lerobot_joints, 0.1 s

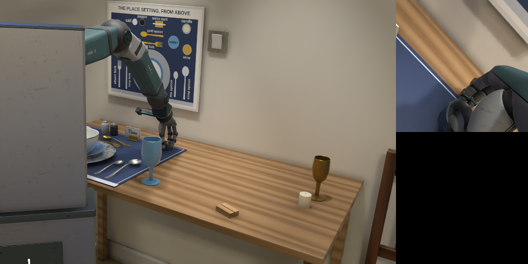R joints 40 70 66 7 0, 633 -447 27, -1 0 -100, 76 -64 -1, 41, tips 15 18 124, 21 74 125, 4 74 125. Torso joints 668. Base. Camera -966 -99 583, 92 -27 -29, -27 -96 6
{"j1.pos": 39.7, "j2.pos": 70.0, "j3.pos": 66.2, "j4.pos": 6.8, "j5.pos": 0.5, "grip.pos": 43, "thumb_x.pos": 14.8, "thumb_y.pos": 17.5, "thumb_z.pos": 124.1, "index_x.pos": 20.8, "index_y.pos": 74.0, "index_z.pos": 125.2, "middle_x.pos": 4.1, "middle_y.pos": 74.0, "middle_z.pos": 125.3, "t1.pos": 668.1, "forward.pos": 0.0, "left.pos": 0.0, "turn_left.pos": 0.0}

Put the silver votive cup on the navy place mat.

{"j1.pos": 39.7, "j2.pos": 70.1, "j3.pos": 66.3, "j4.pos": 6.6, "j5.pos": 0.5, "grip.pos": 28, "thumb_x.pos": 15.0, "thumb_y.pos": 29.5, "thumb_z.pos": 122.1, "index_x.pos": 20.6, "index_y.pos": 66.2, "index_z.pos": 123.7, "middle_x.pos": 4.3, "middle_y.pos": 69.4, "middle_z.pos": 123.9, "t1.pos": 668.2, "forward.pos": 0.0, "left.pos": 0.0, "turn_left.pos": 0.0}
